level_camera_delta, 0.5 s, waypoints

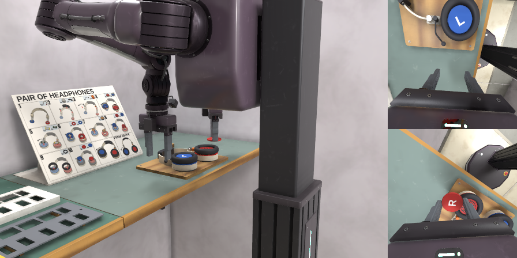R 72 290 1319, 0 100 0, 5 0 -100, 52. L -110 288 1069, 0 100 0, 82 0 -58, 61. Base. Camera 375, 0 20 98, 100 1 0

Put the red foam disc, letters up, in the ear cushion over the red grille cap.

R468506452499500500490 L500501501500499500500 B500500500
